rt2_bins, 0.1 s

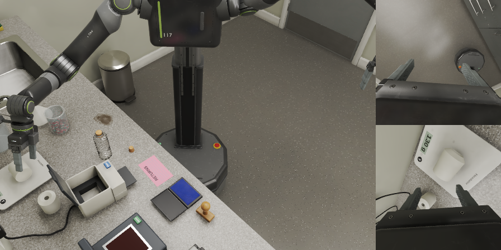R 632 -530 111, 43 -8 -90, -90 5 -43, 80. L 471 640 365, 0 0 -100, 0 -100 0, 110. Camera 1303 71 1073, -67 -4 -74, -5 100 -1

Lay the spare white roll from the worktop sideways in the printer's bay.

0 134 135 127 151 124 107 70 128 128 128 128 128 128 0
